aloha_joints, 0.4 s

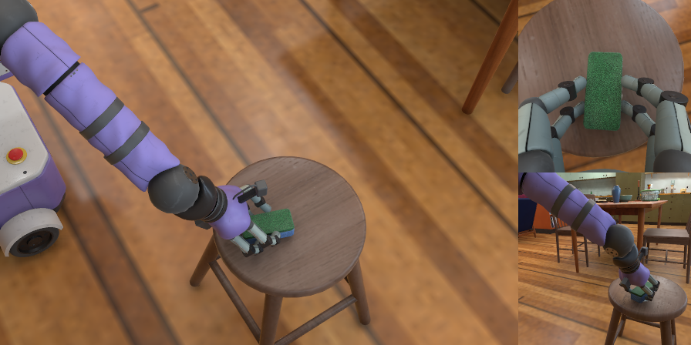R joints 78 67 12 62 -148 -37 -173, 390 -647 480, 55 -16 -82, -27 -96 1, 41, tips 18 -29 145, 18 28 145, -18 26 145, -18 -31 145. Torso joints 203. Camera 101 -1059 1504, 29 43 -86, 85 -53 2
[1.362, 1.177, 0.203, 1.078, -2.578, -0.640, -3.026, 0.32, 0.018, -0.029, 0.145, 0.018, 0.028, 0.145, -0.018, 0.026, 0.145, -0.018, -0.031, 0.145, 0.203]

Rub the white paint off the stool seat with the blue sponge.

[1.370, 1.183, 0.217, 1.077, -2.594, -0.634, -3.018, 0.20, 0.018, -0.027, 0.144, 0.018, 0.020, 0.143, -0.018, 0.021, 0.144, -0.018, -0.022, 0.143, 0.203]
